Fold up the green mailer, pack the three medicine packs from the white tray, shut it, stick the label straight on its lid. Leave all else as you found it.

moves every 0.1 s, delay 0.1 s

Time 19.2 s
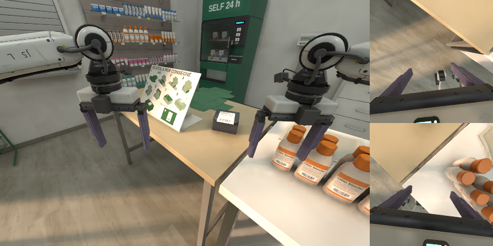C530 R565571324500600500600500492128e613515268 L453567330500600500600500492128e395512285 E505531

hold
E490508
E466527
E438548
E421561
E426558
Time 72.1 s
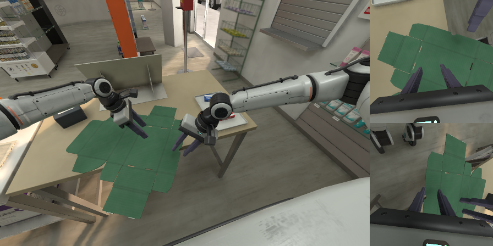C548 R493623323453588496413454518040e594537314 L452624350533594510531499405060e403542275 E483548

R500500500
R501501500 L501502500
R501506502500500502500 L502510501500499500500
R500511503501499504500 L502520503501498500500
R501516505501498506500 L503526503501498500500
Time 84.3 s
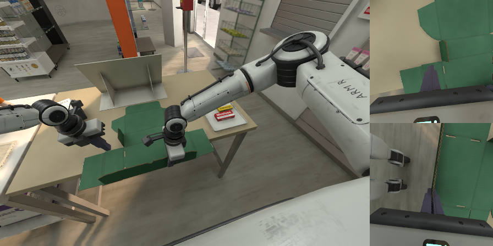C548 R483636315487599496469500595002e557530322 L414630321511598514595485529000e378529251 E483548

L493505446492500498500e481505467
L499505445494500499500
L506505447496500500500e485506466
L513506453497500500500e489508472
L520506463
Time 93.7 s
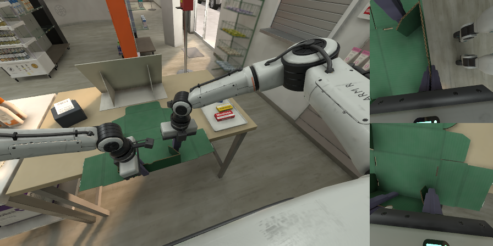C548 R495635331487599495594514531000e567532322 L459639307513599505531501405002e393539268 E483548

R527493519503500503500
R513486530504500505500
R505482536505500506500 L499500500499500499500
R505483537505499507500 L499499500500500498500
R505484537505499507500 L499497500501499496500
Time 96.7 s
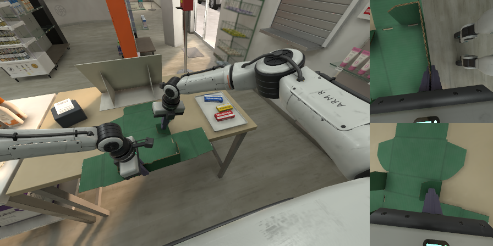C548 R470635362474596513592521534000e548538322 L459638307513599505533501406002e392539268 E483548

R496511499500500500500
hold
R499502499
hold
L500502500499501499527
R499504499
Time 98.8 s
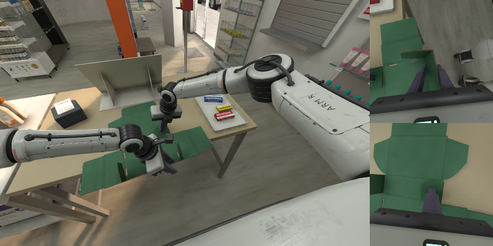C548 R469636362473595513591521535000e546540322 L486637314535593512531500405025e401546274 E483548

L497503508500500500497
hold
hold
L499501501500500500477
hold
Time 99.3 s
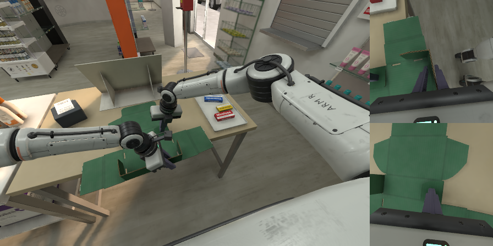C548 R469636362473596513591521535000e547540321 L485637317535593513533501406003e401546274 E483548

hold
L503501497
hold
hold
R502495501500498499500
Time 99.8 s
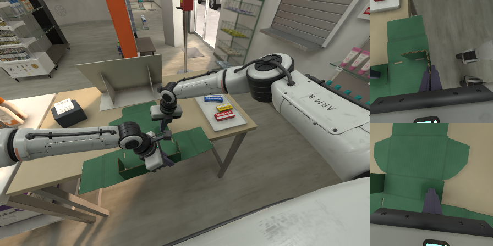C548 R469636362474596513591520535000e547540321 L485637316535593514534501406002e401546273 E483548

R505484503500496498500 L503501498
R514475509501497498500 L501501499499501500500
R525476513501498498500 L500501499499499500500
R530488518502499499500e520490502 L500501500
R525500523503499500500 L500501500499498500500
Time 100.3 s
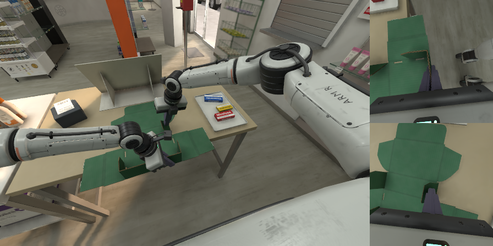C548 R480627369476596514590517539000e554534322 L485637316535593513534501406002e401546273 E483548

R508503531507500501500
R490501536510501502500 L499502500499498500500
R479500523508501501500 L498502501499498500500
R477501506505500500500 L498501501499498500500
R487502492
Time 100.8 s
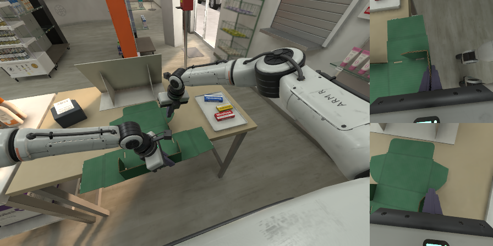C548 R473628379474593525590513541000e548537322 L485637316535593514536500407002e401546273 E483548

R500503486e506491501
R506497486499501500500e509488501
R505491488496501499500e506488500
R505490486494500497500e503492500 L499501501500499500500
R505488485493499497500e504494500
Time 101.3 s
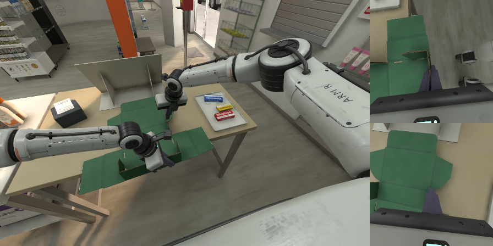C548 R476624373476595522591513540000e551532322 L485638315535593513536500407002e401546273 E483548

R506489482493499498500e506491500
R506491482494500498500e506492500
R504496487e503495500
Re501499500
R501502496498499499500
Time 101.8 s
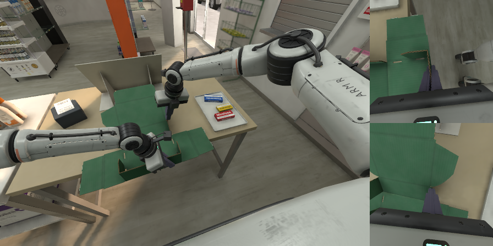C548 R478620368478596517591514539000e553529322 L485638315535593513536500407002e401546273 E483548

hold
hold
R501500494 L497499510
R502497492 L494499515
R502497491 L492500519
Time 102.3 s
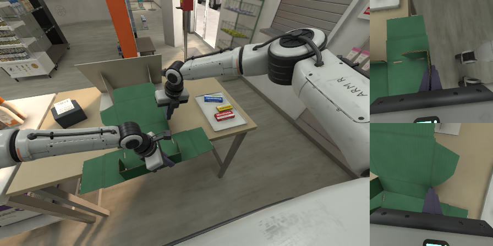C548 R478619367478596517591514539000e554528322 L485637317536593512536499407002e401547273 E483548

R502500492 L492500520
R503502490 L493501519
R504504489 L493501516
R505505486 L494502512
R506507485 L495502510
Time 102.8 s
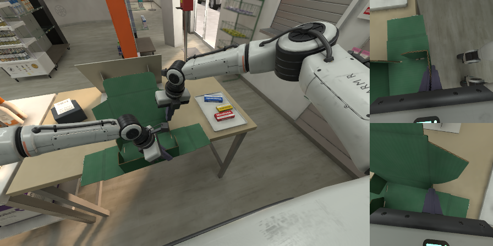C548 R479618363478596516591514539000e557526322 L482637324535593513536499407002e402548274 E483548

R507508484
R507509484
R506510486
R505511488e501499500
R506511485496500498500
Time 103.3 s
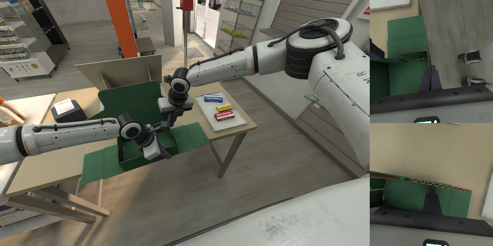C548 R482620357477596517591515539000e561524322 L482637325535593514536500407002e402548274 E483548

R507511481492499496500
R508512479490499495500
R507511481491499496500
R507511481491499496500
R507511481492499496500
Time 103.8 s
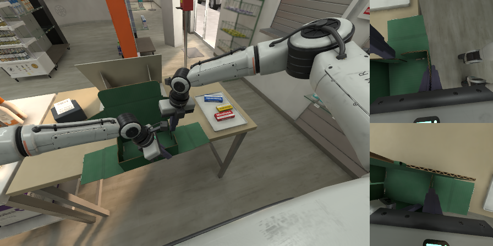C548 R485623348483598504592515537000e561526322 L482637325535593514536500407002e402548274 E483548

R503505490496500498500
hold
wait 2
L499501503500499500510
L499502503500499500527
hold
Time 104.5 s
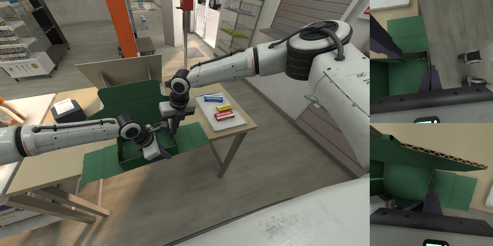C548 R485623347483599503592515537000e561526322 L482637325535592514536500407002e402548274 E483548

hold
hold
L498498500499500502503
L490479497497500507500e501476504
L483457495496500511503
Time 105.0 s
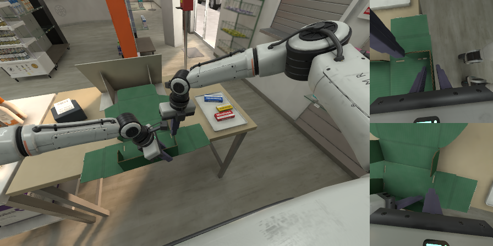C548 R486623346484599502592514537000e561526322 L479633325531594512537500407032e402543274 E483548

L480448493495499514500
L479451492494496514500
L475468496494485509500
L470486500495473504500e493483494
R501504499 L467497502495467502500
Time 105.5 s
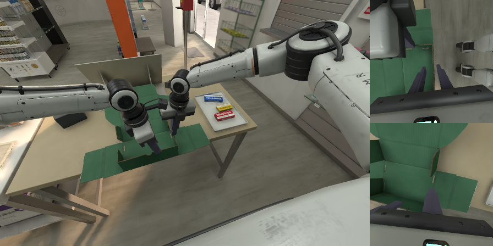C548 R486623346484599502592514537000e561526322 L466614322511599507557499418035e401527274 E483548

L467498504496465502503
L466499503496465502500
L466500503497465502500
L467500503497465501500e491494492
L467500503496465501500
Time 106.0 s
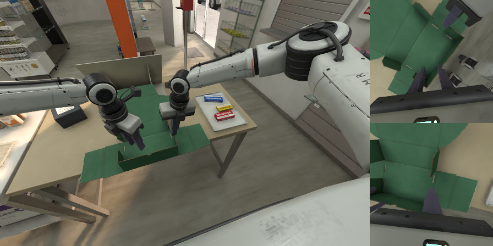C548 R486623346484599502592514537000e561526322 L449613324505600506594497465038e395525269 E483548

L467500504496464502500
L467501503497465502500
L471506503497469501500
L476515503497474501500e498505499
L486531502499485501500e502512504
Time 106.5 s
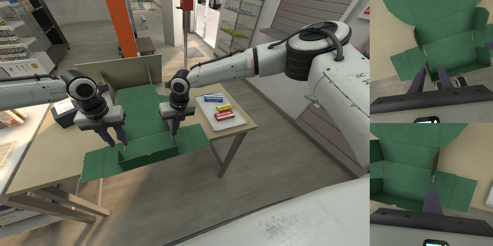C548 R486623346484599502592514537000e561526322 L431616326501600500594499533038e391525266 E483548

L496543501500496501497e504520506
L499538500e504518505
L500524500500500500462
L501511500
hold
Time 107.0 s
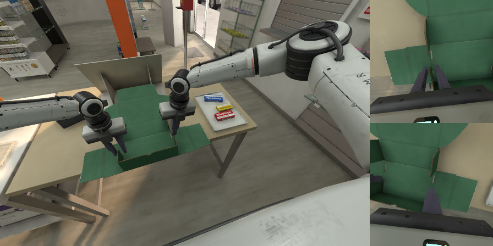C548 R486623346484599502592514537000e561526322 L430632326500600499593500537006e393533268 E483548

hold
hold
hold
L500501501501500500528
hold
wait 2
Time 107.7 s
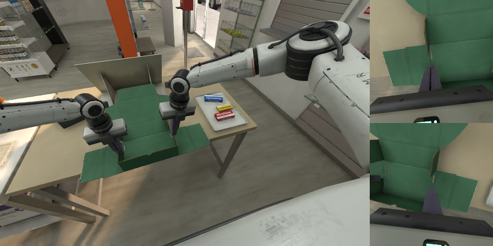C548 R486623346484599502592514537000e561526322 L430632326500600500593500536012e393533268 E483548

hold
L500500500
L500487500500501500503
L500463501500503500500
L503453501500507500500
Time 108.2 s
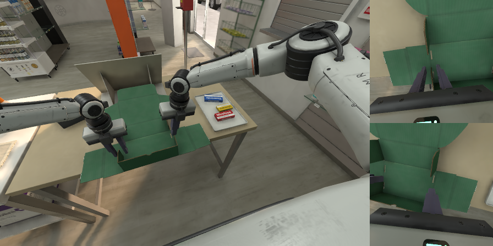C548 R486623346484599502592514537000e561526322 L430625326500600501594500535033e392529267 E483548

L509461499500513500500e499479496
L517476497501522499500e502487500
L525490496502530499500e503496502
L528498495503534499503e505499504
L529500495503535498500
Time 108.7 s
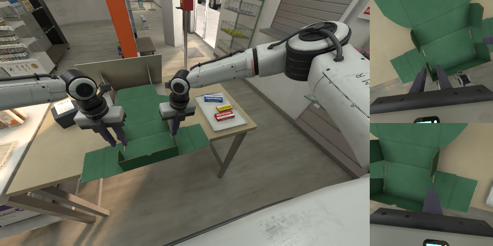C548 R486623346484599502592514537000e561526322 L438613324502600503600498496033e392524267 E483548

L529500495503535498500
L530501494503535498500
L530501494503535499500
L529500494503535499500e508502507
L529500494503535498500e510501508
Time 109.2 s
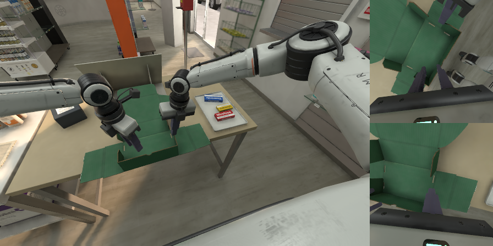C548 R486623346484599502592514537000e561526322 L456613321508599506571498429036e396526270 E483548

L529500495503534498500e510504508
L528507497503529496500e507508506
L526517501504519492500e503517504
L524527504505510489500e497526500
L522534507506503487500e494531496
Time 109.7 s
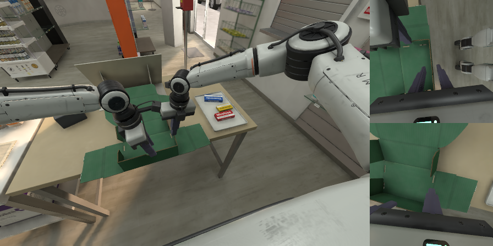C548 R486623346484599502592514537000e561526322 L472620320522597507532500405036e399533273 E483548

L519536507505500488494e497532497
L517534506503499491500e503528500
L513528505502499494492e505521501
L508520503
L504512502500500500472
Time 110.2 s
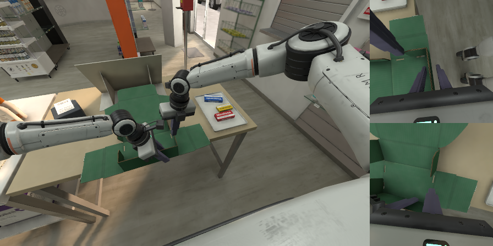C548 R486623346484599502592514537000e561526322 L479635323535593512532500405028e400546273 E483548

L502505501500500500500
hold
hold
hold
hold
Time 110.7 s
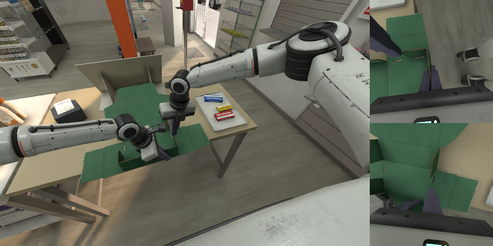C548 R486623346484599502592514537000e561526322 L480637323535593511532499405002e401547273 E483548

hold
hold
L499500502
hold
hold
R501491499
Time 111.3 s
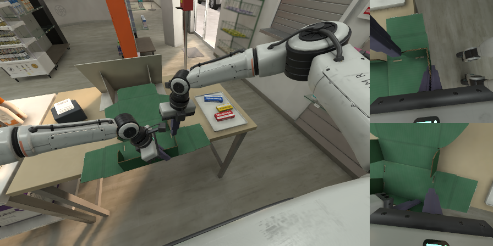C548 R486623346484599502592514537000e561526322 L480637323536593511532499405002e401547273 E483548

R501477500
R499465506e502482497
R497463514501500501500e500480496 L501501499
R495476532504501502500e495493499
R494493548507502502500e489507502
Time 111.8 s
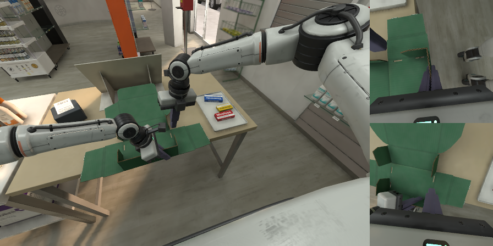C548 R485608351483598503592515537000e562519321 L480637324535593513532501405002e401547273 E483548

R494501554508502502500e485513503
R493501554508502503500e484514502
R493504550508502503500e481515502
R492510542507501502500e479518501
R490522524e481519499 L500502499
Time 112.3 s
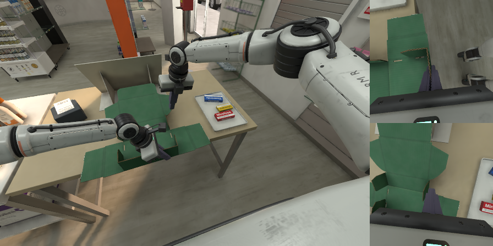C548 R482609379479596517592514536000e552528322 L480637323535593513532501405002e401547273 E483548

R488531506502501501500
R483523497 L501502499
R481511492
R491507483499500499500
R504508476497500499500
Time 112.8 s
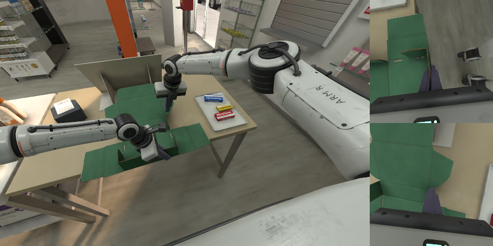C548 R474619379479596519593514535000e545534321 L480637324535593513532501405002e401547273 E483548

R508502477
R507499478 L500502500
R507498480e512487501
R507499481
R507500480
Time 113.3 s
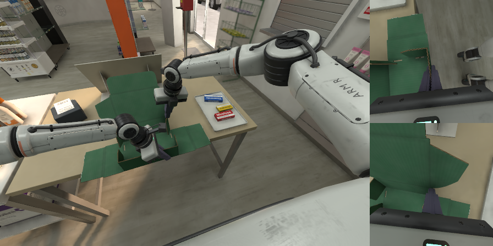C548 R478619367479596517593514535000e554527322 L480637323535593513532501405002e401547273 E483548

R507500480 L500502501
R507501480
R507503481
R506506483
R505508484e504495499
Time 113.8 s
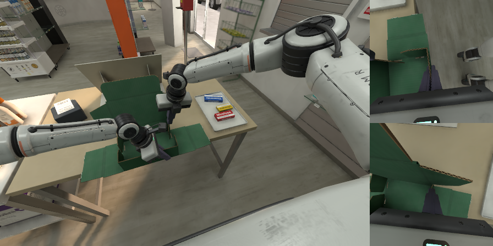C548 R481619357479596517593514535000e560523321 L480637323535593512532500405002e401547273 E483548

R505509486
R505510487498499499500
R505511485495499498500
R506511482493499497500
R506510481491499496500
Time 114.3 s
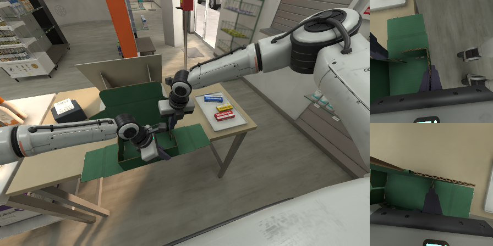C548 R483621351479597514593515534000e562522321 L480637323535593512532500405002e401547273 E483548

R506509481491500496500
R506509482491499496500
R504505488493499497500
R502504490
R501503492497500499500
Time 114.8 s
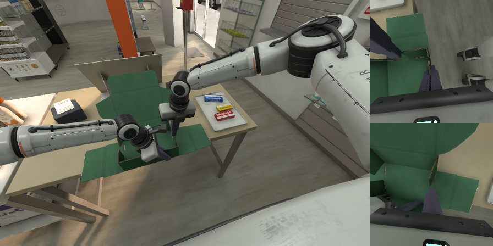C548 R486623345484599504593514533000e561524322 L481637322535593512531500405002e401547273 E483548

hold
hold
R499494501
R499482508e498493499 L498500505500498500511
R503466522e502487498
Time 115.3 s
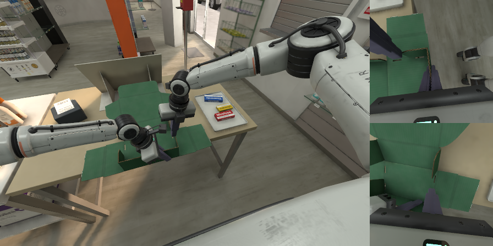C548 R486620346485599502593514533000e561523321 L481637324535593513532501405002e401547273 E483548

R506458533501500500500e503487498 L499501500500499499500
R502472542505501498500e490493499 L499501500500499497500
R494491547509501495500e473501500 L499499500501500495500
R489500549511501494500e464506500 L498499500502500494500
R490501548511501495500e464508499 L498500499502500494500
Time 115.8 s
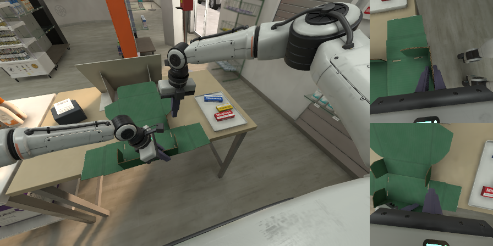C548 R485608368490599512594505533000e552521321 L480637323541590515532501405014e397548270 E483548

R492501540510501496500e470510498 L499500499501500494500
R494500530508501497500 L499499499501500495493
R496500517505501498500 L499499500501500497486
hold
hold
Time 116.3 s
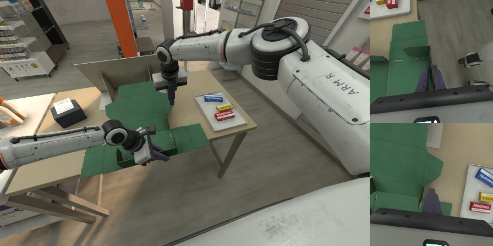C548 R482608382495597523595497531000e542525320 L479636323547587517532501405003e394550267 E483548

L500501499
hold
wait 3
L501501499
L501502499499500499500
hold
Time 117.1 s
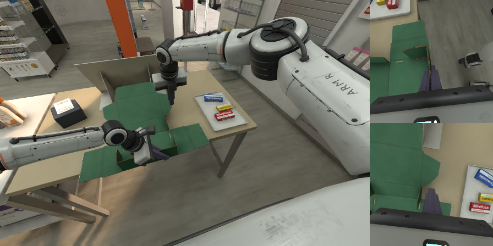C548 R482608382495597524595497531000e542525320 L479637323547587517532501405002e394551267 E483548

hold
R494511500
R487521499501500500500
R479526496501499500500 L500502500
R477523493
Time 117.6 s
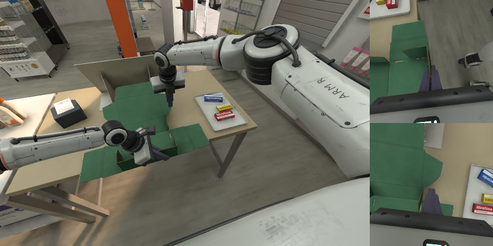C548 R477615381495597524595497532000e536530319 L479637323547587517533501405002e394551267 E483548

R487518485499500500500
R501511479498500499500e508492501
R508502479
R508497480
R507497480499500500500
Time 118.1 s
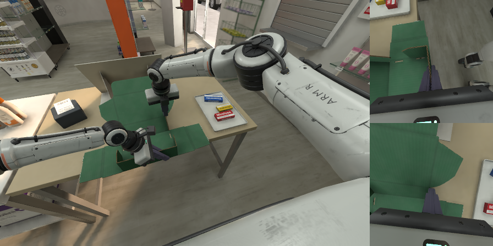C548 R475619371496597523595497532000e539527319 L479637323547587517532501405002e394551267 E483548

R508499480
R508501480
R507502481
R504503488
hold
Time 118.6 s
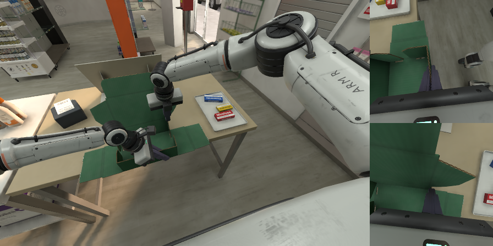C548 R479618362495597523595497532000e545522320 L479637323547587517532501405002e394551267 E483548

R501501499
hold
hold
R502503492500501498500
R504504485501501497500e496492498
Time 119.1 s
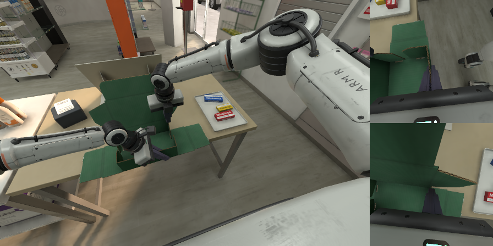C548 R479618362496597523595497532000e545522320 L479637323547587517532501405002e394551267 E483548

R505506483500500497500
R506507484e505501501
R505509486e509508503
R505512487
R506513485496500498500
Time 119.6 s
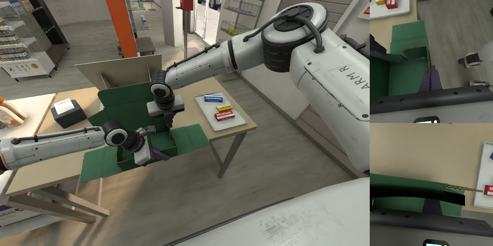C548 R481620354498597525595494531000e547521320 L479637323547587516532500405002e394551267 E483548

R507513481492500497500 L500502502500499500500
R507512481490500497500
R507511481490500496500
R507511482491500496500
R507512481492499497500
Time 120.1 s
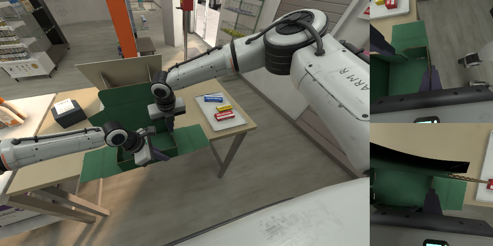C548 R483621348502599515595494531000e548523321 L480637323547587516532500405002e394551267 E483548

R505511487
hold
hold
L499503502500499500510
L499503502500499500527
